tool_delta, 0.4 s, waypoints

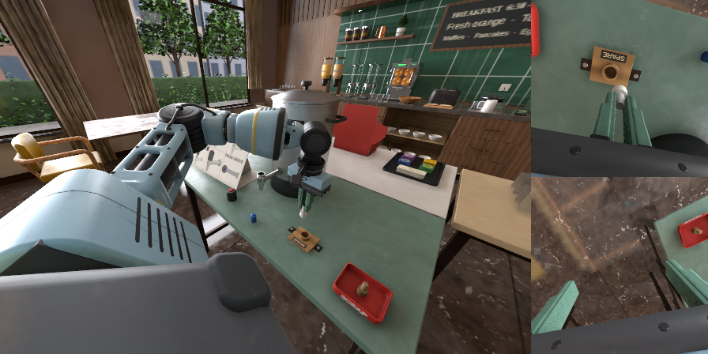R 324 119 -32, 0 100 0, -50 0 86, 110. L 117 345 411, 0 100 1, -69 0 72, 11. Camera 474, 0 51 86, 100 0 0

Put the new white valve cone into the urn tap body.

R500500500 L488642422500500500489
